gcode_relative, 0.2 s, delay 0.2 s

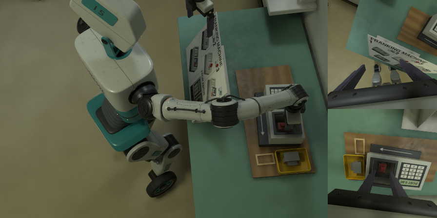R 495 -527 939, 8 2 -100, 58 81 7, 49. L 441 -9 1110, 0 0 -100, 0 -100 0, 128. Base. Camera -160 -862 2385, 17 43 -89, 82 -56 -11

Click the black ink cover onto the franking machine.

T1 G91 G1 X2.1 Y0.4 Z-4.6 A-0.5 B2.2 C0.4 S36.3
